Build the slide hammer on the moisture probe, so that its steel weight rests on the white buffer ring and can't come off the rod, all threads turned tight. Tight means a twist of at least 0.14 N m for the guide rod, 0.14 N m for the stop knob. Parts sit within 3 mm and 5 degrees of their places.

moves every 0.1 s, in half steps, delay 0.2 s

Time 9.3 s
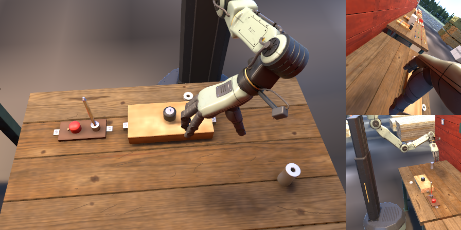C557 R528660342507600493400507504115t519487648i527625649m505626650r484626645e544624431

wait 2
Ri501500500m501500500r500488501
Ri502500500m502500500r500451492
Ri503500500m502500500r502430465
Rm502500500r503440438
Rr504472444
Rr501494469
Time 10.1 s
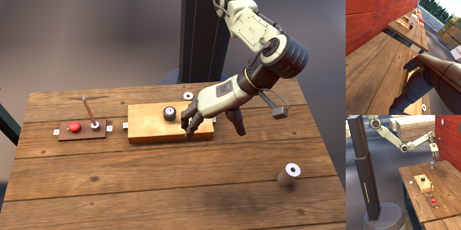C557 R528660342507600493400507504115t519487648i529625649m507626650r483577636e544624431

hold
Ri500499500
R490504509498500501500t500504501i500494501m500496500
R473510522496502501500t500507501i500491501m500493500
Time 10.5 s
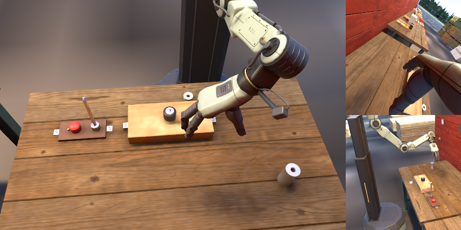C557 R528660342507600493400507504115t519487647i530625649m508626650r487549581e544624431

R448520543493506504500t500510501i500489500m500490500
R425530560491508505500t500510500i500489500m500489500
R412536572489508505500t500510500i500490500m500489500
R406536575487508506500t500511500i500490500m500489500
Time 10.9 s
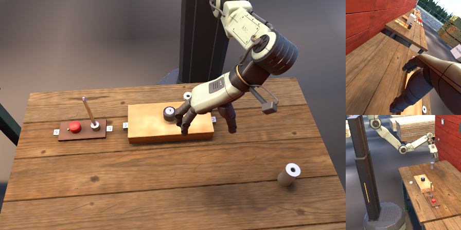C557 R522662347505599490400506506104t520494649i530615650m508619650r486548580e542629437

R405538578487508506500t500511500i500489500m500489500
R407538577488510508500t500511500i500489500m500489500
R407540577488510508500t500511500i500495500m500489500
R406538575487508506500t500509500i500496500m500495500
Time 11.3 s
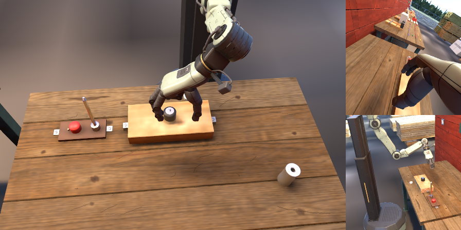C557 R502670363501598480401503511077t520507649i530602650m508605650r486548580e534641456

R405538576487508506500t500503500i501497500m500495500
R407538577487510506500t500502500
R407540577487510506500t500502500i500498500r500500499
R406540573485510506500t500511499i499495499m500494499r500500497
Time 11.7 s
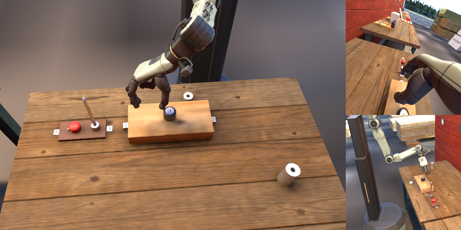C557 R481678379496595471401501517058t520518649i530595650m508595650r486548580e531647476

R403546564485510506500t499500500i500499500m500499500r500500499
R399554548487508506500t500499500i500501500m500501500r500500501
R399562525489508505500
R404568505491508505500t500498500i500501500
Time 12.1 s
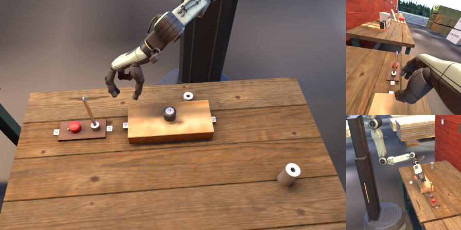C557 R462686393492592462403501523048t520524648i530591650m508590649r486548578e532650490

R420558495493506504500
R444542492495504504500
R467524494
hold
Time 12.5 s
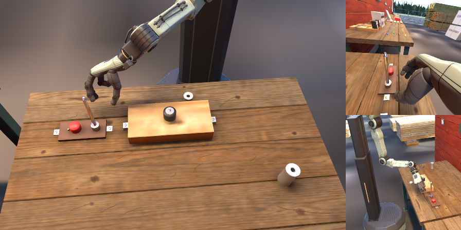C557 R439701397487588455404500528054t519520649i531593650m508593650r486548580e528649488

hold
hold
hold
hold
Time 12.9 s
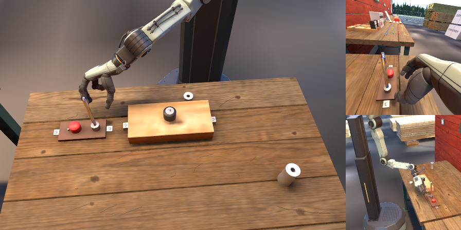C557 R435703397486588454404500529054t519519649i531593650m508593650r486548580e526649486

hold
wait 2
R498514486499510498500t500502500i500498500m500498500
R497530472499522498500t500503500i500499500m500499500
R493540460500530500500t501512499i500494500m500495499r500500498
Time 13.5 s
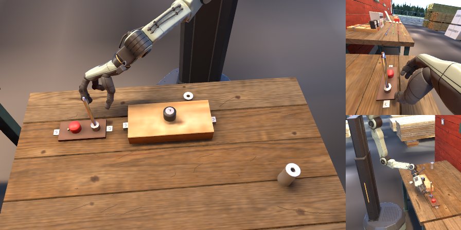C557 R435704396485588454405500530054t519519649i531593650m508593650r486548580e526649486

R494544456502532499500t500502500i500498500m500498500r500500499
R494540462502528499500t500506499i500496499m500496499
R495534472501522502500t499496501i500501500m500500501r500500501
R496530478498516501500t500497500
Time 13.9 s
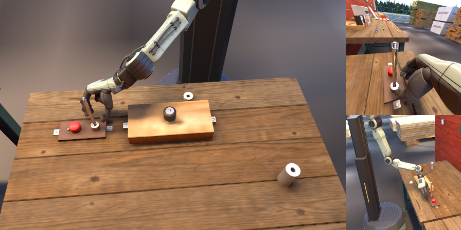C557 R433712389477588458412500548043t520527648i531588650m508589649r486548579e520646473

R497524482500512500500
R499514488500506500500
hold
R501504502
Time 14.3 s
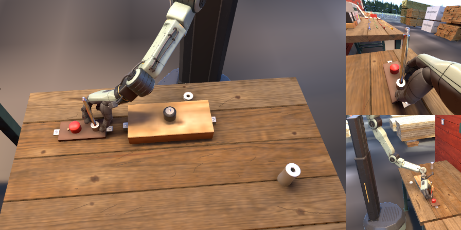C557 R432719384471587461420500559047t520523648i531589650m508589650r486548580e515641461

hold
hold
hold
hold
Rt500503500i500497500m500497500
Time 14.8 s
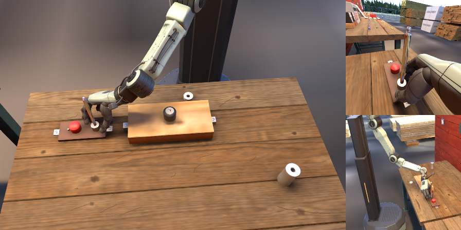C557 R432719383470587461420500560047t520523648i531589650m508589650r486548580e514640460

R501506504t500505500i500495500m500495500
Ri500495500
Rt500504500i500495500m500495500
Rt500503500i500495500m500495500
Rt500503500i500495500m500495500
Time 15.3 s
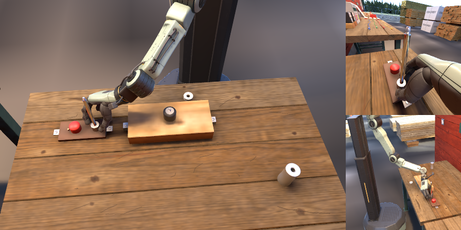C557 R432719384470587461420499560039t520527648i531584650m509586650r486548580e514640461

Rt500503500i500495500m499495500
Rt500503500i500495500m499495500
Rt500503500i500495500m499495500
Rt500499500i500495500m500495500
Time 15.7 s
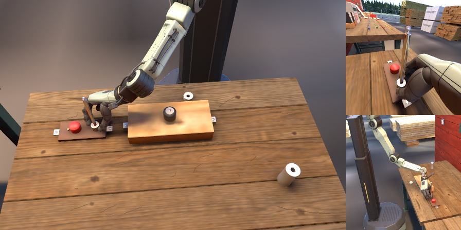C557 R432719384470587461420499560030t520531648i531578650m509582650r486548580e514640461

Ri500499500m500495500
Ri500500499m500495500
Rm500495500
Rm499495500
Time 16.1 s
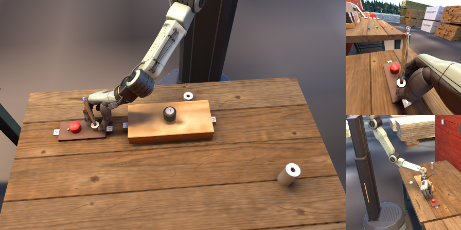C557 R432719384470587461420500560027t520530649i531575650m509577650r486548580e514640461

Ri500501500m499495500
Rt500505499i499499500m499498499
Rt501515497i499494499m499494497r500500497
Rt502523494i499490497m499490495r500500496
Rt502523494i499490497m499489496
R502504501t502523494i498489497m500488496r500500497
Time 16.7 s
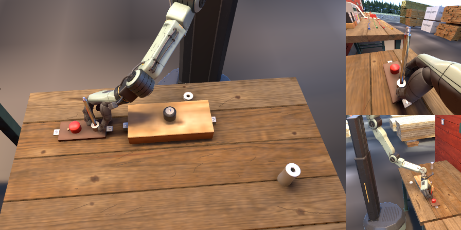C557 R432719384470587461420500560024t520531648i530575650m508574649r486548579e514640461

Rr500500497
Rr500500497
R500502500r500501497
R500486500t501522493r500501497
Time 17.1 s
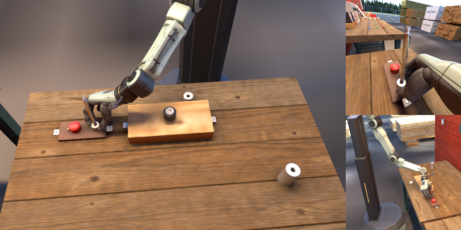C557 R432719384470587461420500560022t520533648i531575650m508573649r486549575e514640461

R504466499
R514446492502492499500t501519494i499490496m499489495r500501497
R529442484504482499500t502521494i499488496m499488495r500501497
R537456482504478499500t502519495i499490497m499489495
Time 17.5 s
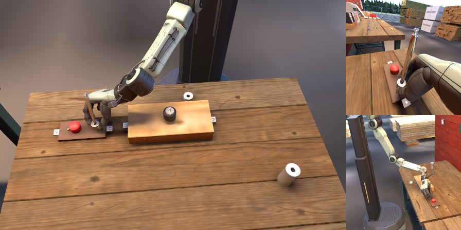C557 R432716384471588461420500560022t519534648i530575650m509574650r486549571e515641462

R534474480504478499500t503521494i498490497r500502498
R519490487504486499500t503522493i498489496m499489495
R505496495
Ri498489496
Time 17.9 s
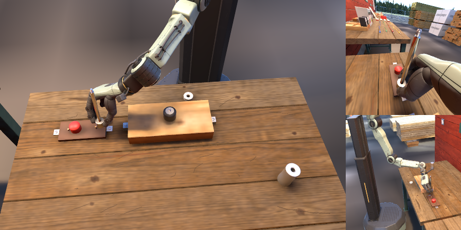C557 R440707380478589460412499547021t519533648i531574650m508573650r486551568e519644467

hold
B499500500
B493500500
B482500500
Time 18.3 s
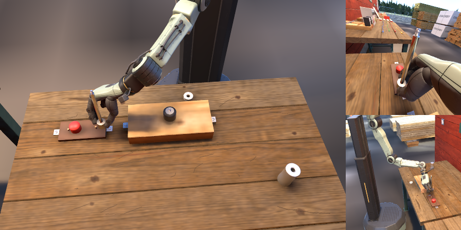C557 R440707379478589461411499546021t519534648i531574650m507573650r486552567e520644467

B469500500
R502494508 B458500500
B451500500
B447500500
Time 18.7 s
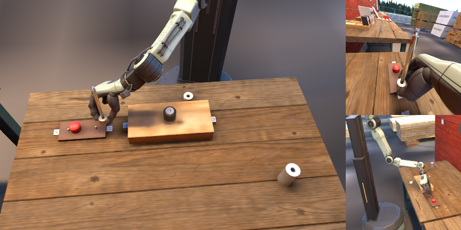C557 R441707386478590461411498546021t519534648i531574650m507573650r486552567e521644474

B447500501
B451500501
B459500500
B469500500
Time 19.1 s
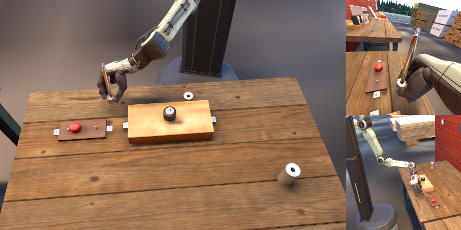C557 R446707409478589461411499546021t519534648i531574650m507573650r486552567e525644497

B481500500
hold
hold
hold
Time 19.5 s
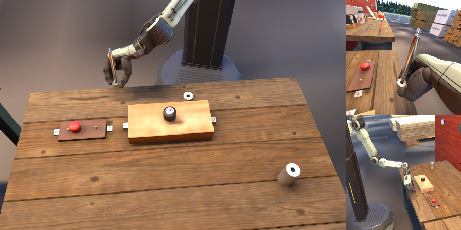C557 R448706423478589460411499546021t519534648i531574650m507573650r486552567e527644511

Rt504522494i498488496m500490496
hold
hold
hold
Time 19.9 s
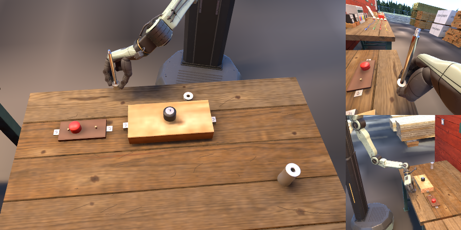C557 R448707422478589461411499546021t519534648i531574650m507573650r486552567e527644511

hold
R516492490502490499500
R534484480504478499500
R556478470503466497500
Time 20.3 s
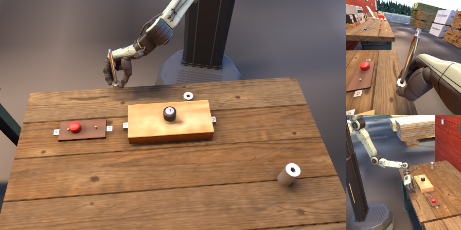C557 R448707423478589461411499546021t520534648i531574650m508573650r486552567e527644511

R572474460503454497500
R580468451503448497500
R583468448501444498500
R585468448497442497500
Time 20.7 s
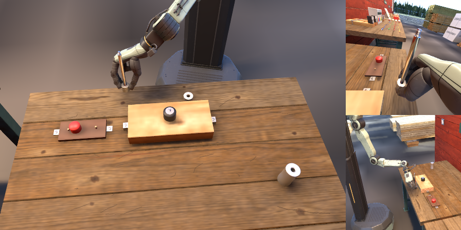C557 R457703417488591460404499527021t520534648i531574650m508573650r486552567e531645515

R585468448495444495500
R582468451491446496500
R577472454489450497500
R559478465491462498500
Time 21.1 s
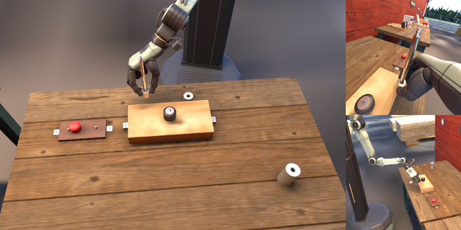C557 R477697406506591459401501486021t520534648i531574650m508573650r486552567e534647518

R537482476493476498500
R518490489495488497500
hold
hold
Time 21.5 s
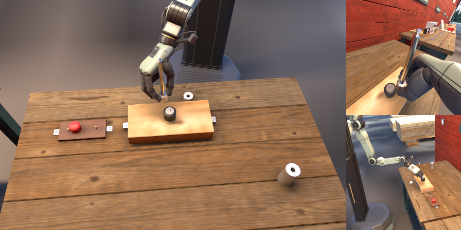C557 R493691397522588458411500453021t520534648i531574650m508573650r486552567e535647519

Ri497487496
hold
hold
hold
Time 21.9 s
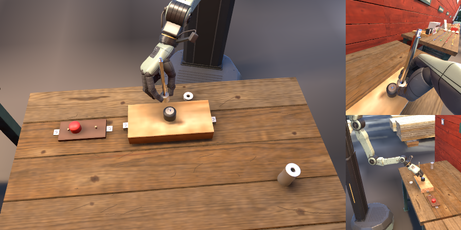C557 R493691396523588458412500452021t520534648i531574650m508573650r486552567e534647519

R500498500
hold
hold
R507500488505500503500
R516502475508500506500
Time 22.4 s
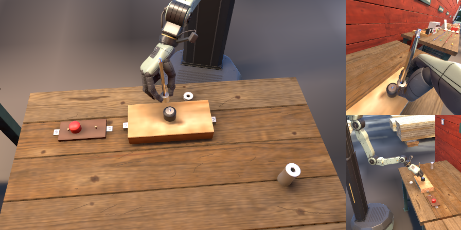C557 R493691396523588458412500452021t520534648i530575650m508573650r486552567e534647519

R520504468510500506500
R519506470512500505500
R513508480507500504500
R506510492
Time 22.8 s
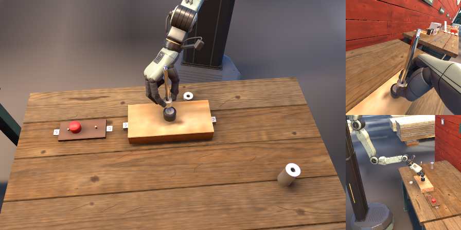C557 R497692391520591463412500452021t520534648i530575650m508573650r486552567e534646514

R502506499
R500500500
hold
hold
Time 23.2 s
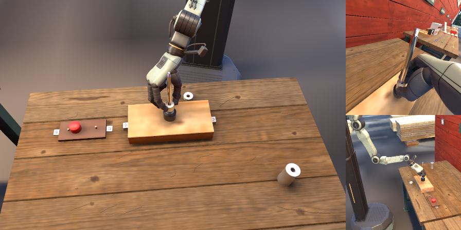C557 R498694389519592465412500452021t520534648i530575650m508573650r486552567e534644510

hold
R498500501
R498502501
R500504500
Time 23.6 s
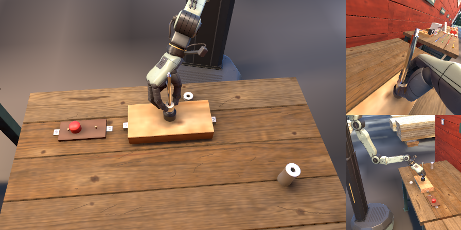C557 R498695389519592465412500452021t520534648i530575650m508573650r486552567e534644510

R500506500
R501506502
R501506502i498486495m500491496
R501506502
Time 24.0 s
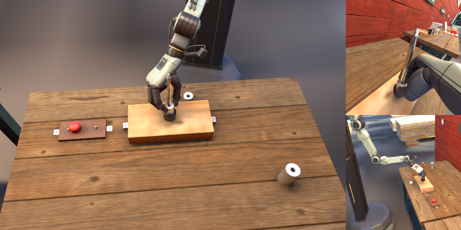C557 R498696389519592465412500452021t520534648i530575650m508573650r486552567e534644510

R501502502501510502500
R502502501502524499500
R505504503502540499500
R505502503500550500500
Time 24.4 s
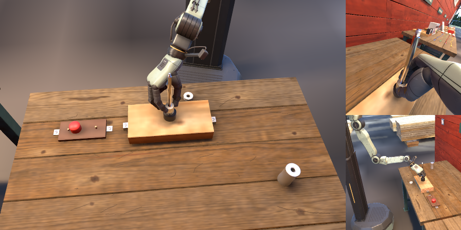C557 R498697389516592464410499457021t520533648i530574650m508572650r486552567e535644510

R507502502500556500500
R507502502502560499500
R508504500502564499500
R508504500502566499500
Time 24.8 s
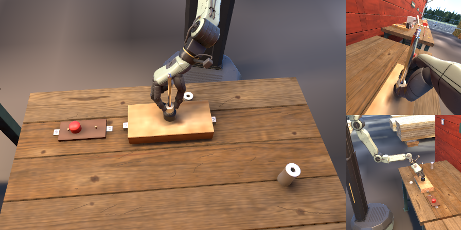C557 R498697389502592460400500494021t520533648i530574650m508573650r486552567e538643505

R508504500502562499500
R506504498502556499500
R504502499502538499500t503522493m500492497
R502502499502516499500
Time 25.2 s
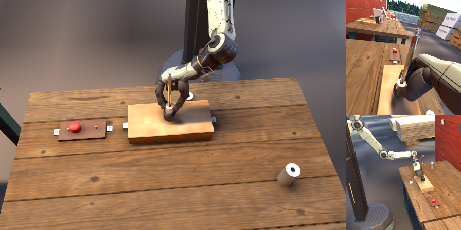C557 R499697389483592464409499541021t520533648i530574650m508573650r486552567e541635488

hold
hold
R500502500499500498500
hold
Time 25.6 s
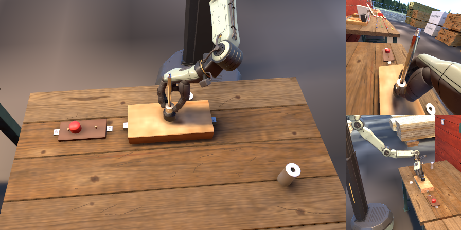C557 R499697389479592467414499552021t520533648i530574650m508573650r486552567e542629480

hold
Rt502516496i498491497m500494498
Rt500505499i500497499m500498499
Rt500499500i500501500m500501500
hold
R500504500t500499500i500501500m500501500
Rm500501500
Rt500497500i500503500m500504500
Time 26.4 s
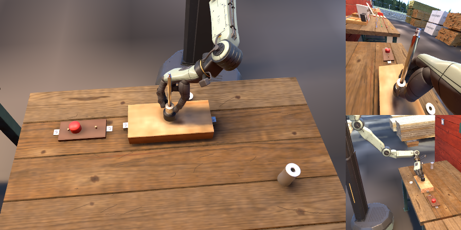C557 R499697390479592466414499552025t520531648i531576650m508574650r486552567e541629480

Rt500493500i500508500m500510500r500498504
Rt500490500i500511500m500514500r500497507
R501498502t500490500i500512500m500513500r500497509
R502500516493492504500t500490500i500511500m500511500r500498508
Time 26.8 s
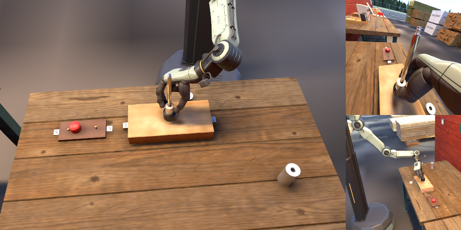C557 R499697390479592466414500552032t519528649i531580650m508578650r486552568e541629480

R503504532486484508500i500508500m500508500
R499504544484482509500t500497500r500500503
R469498546487488506500
R436500546495494503500t500501500r500500501
